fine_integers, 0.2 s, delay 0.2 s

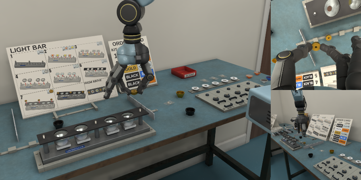R 569 391 932, 0 1 -100, 18 98 1, 19, tips 0 -22 175, 30 103 173, 0 20 178, -30 99 175. Base. Camera -289 663 1308, 88 -28 -39, -32 -95 -4
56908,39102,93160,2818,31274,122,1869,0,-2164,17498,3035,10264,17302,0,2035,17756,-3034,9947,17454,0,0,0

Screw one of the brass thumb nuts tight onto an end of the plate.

54171,39350,93337,-10172,29711,111,408,0,-661,16895,3034,9890,17452,0,-463,16656,-3034,9434,17625,-8,6,3
